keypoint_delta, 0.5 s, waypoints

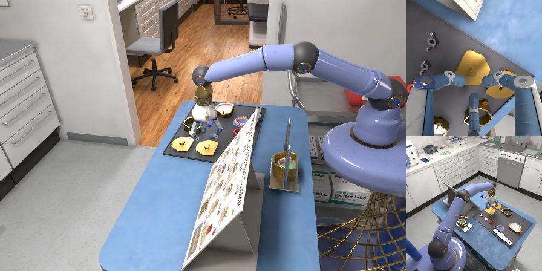R -20 710 1010, 0 100 1, -95 -1 30, 34, tips 0 -25 133, 21 12 133, -22 12 133. Base. Camera 779, -2 57 82, 100 4 0

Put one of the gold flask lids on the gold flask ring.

R503552503505500498496500501t500500500i500500499m500500500
